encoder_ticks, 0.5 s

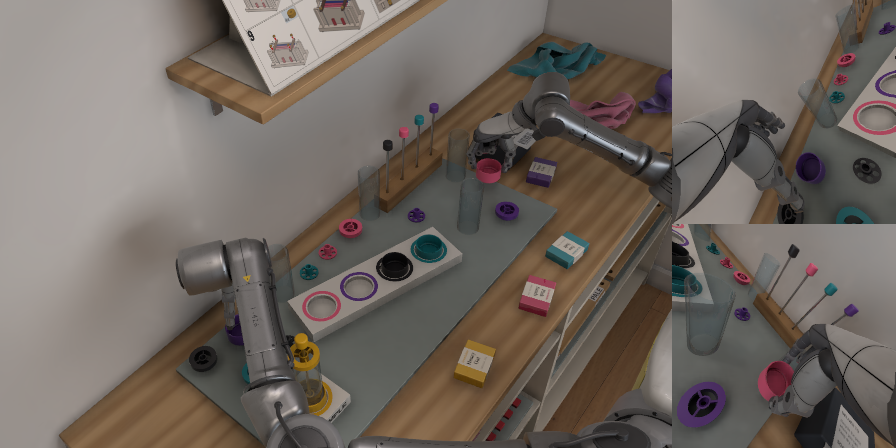R joints 30 60 -7 110 65 -83 11, 641 -421 88, 0 0 -100, 94 35 0, 34, tips 13 15 134, 17 83 135, 7 48 68, -11 45 61. L joints 73 53 -53 77 86 -65 -4, 804 255 134, 0 0 -100, -77 64 -1, 104, tips 9 10 133, 25 -112 135, 7 -113 135, -11 -113 131. Torso joints 646. Base. Camera 92 701 1084, 50 -52 -69, -76 -64 -6
2386,2732,1969,3300,2786,1101,2179,34,13,15,134,17,83,135,7,48,68,-11,45,61,2881,2653,1444,2919,3028,1313,2008,104,9,10,133,25,-112,135,7,-113,135,-11,-113,131,646,0,0,2048

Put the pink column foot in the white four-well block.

2524,2735,1939,3308,2854,1018,2212,20,14,31,132,18,68,132,7,48,68,-11,46,60,2881,2653,1444,2919,3028,1313,2007,104,9,10,133,25,-112,135,7,-113,135,-11,-113,131,646,0,0,2048
